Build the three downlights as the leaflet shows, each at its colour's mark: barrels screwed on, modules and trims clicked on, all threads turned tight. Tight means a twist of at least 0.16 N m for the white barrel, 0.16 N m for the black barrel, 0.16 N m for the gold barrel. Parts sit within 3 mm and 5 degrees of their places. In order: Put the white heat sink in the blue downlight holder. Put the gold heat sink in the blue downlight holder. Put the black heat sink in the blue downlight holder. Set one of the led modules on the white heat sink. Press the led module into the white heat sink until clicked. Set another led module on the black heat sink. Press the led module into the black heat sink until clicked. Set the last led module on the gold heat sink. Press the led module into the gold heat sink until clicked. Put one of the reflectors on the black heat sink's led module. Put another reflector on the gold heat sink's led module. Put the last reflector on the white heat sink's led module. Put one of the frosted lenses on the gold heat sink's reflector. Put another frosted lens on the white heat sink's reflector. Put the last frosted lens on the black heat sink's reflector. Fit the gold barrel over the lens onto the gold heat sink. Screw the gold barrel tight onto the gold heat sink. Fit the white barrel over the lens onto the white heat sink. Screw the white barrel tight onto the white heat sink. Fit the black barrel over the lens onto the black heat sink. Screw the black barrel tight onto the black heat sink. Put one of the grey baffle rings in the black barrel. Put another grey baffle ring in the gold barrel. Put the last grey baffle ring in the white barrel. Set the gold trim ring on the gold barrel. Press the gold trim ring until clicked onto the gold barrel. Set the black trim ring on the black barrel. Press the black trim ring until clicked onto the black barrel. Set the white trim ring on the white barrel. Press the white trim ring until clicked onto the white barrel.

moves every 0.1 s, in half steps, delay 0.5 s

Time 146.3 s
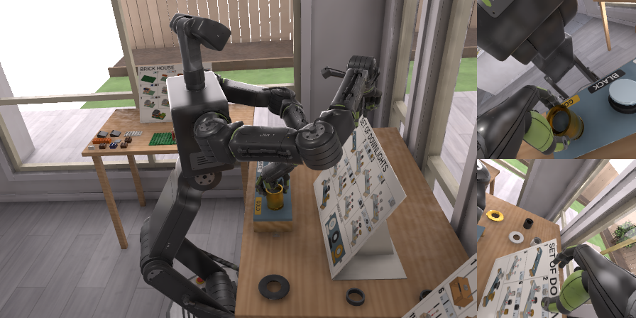C532 R582645531500600500547500588065t515507624i524587625m506587626r490540566l478539559e535618448 L512704521501600502600499493055t514490624i523420625m507420625r490457556l478458551e526652589

L498498501497396497500r500502503
L498498501497406497500r500501503l500500503e490492559
L498500501497410497500e480538541
L497500503497408497500e466590524
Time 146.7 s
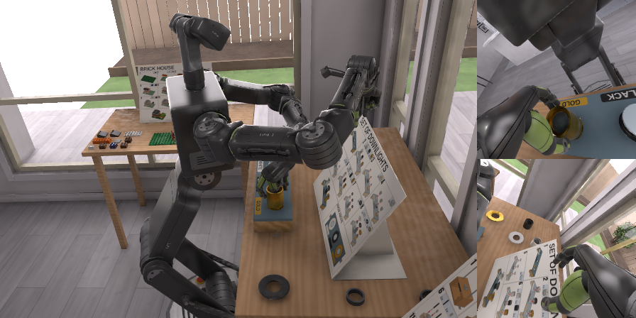C532 R582645531500600500547500588065t515507624i524587625m506587626r490540566l478539559e535618448 L512704522500600503584498553063t514493624i524415625m507415625r490459559l478460553e526653607

L498500504497404497500r500499501l500500501e456614501
L500498503499396496500r500499501e462598475
L500498503499394496500t500495500i500505500m500505500r500499502
L498496501499406496500
